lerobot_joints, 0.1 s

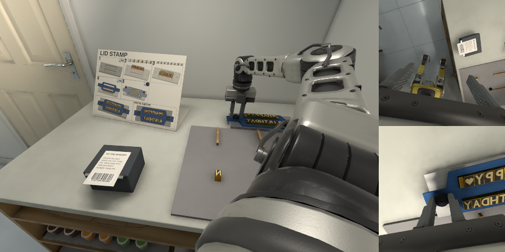R joints 6 97 -27 60 -73 76 -152, 286 -692 902, 0 0 -100, -89 -46 0, 27. L joints 150 -12 -130 45 -16 106 -135, 402 -42 1276, 0 0 -100, 0 -100 0, 110. Torso joints 391. Base. Head -55 35. Camera 91 -72 1281, 47 -67 -58, -82 -58 0
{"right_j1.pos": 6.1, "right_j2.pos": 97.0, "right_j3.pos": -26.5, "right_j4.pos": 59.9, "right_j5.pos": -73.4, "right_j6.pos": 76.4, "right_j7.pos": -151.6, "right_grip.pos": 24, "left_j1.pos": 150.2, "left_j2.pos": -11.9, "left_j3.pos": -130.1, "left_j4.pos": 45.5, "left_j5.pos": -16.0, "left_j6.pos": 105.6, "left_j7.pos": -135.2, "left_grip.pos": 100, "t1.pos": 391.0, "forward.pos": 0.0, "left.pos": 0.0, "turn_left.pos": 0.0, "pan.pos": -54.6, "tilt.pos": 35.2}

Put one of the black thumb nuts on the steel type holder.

{"right_j1.pos": 4.6, "right_j2.pos": 97.7, "right_j3.pos": -26.5, "right_j4.pos": 60.3, "right_j5.pos": -72.0, "right_j6.pos": 75.1, "right_j7.pos": -122.6, "right_grip.pos": 15, "left_j1.pos": 150.1, "left_j2.pos": -11.9, "left_j3.pos": -130.1, "left_j4.pos": 45.3, "left_j5.pos": -16.0, "left_j6.pos": 105.6, "left_j7.pos": -135.3, "left_grip.pos": 100, "t1.pos": 391.0, "forward.pos": 0.1, "left.pos": 0.0, "turn_left.pos": 0.0, "pan.pos": -54.6, "tilt.pos": 35.2}
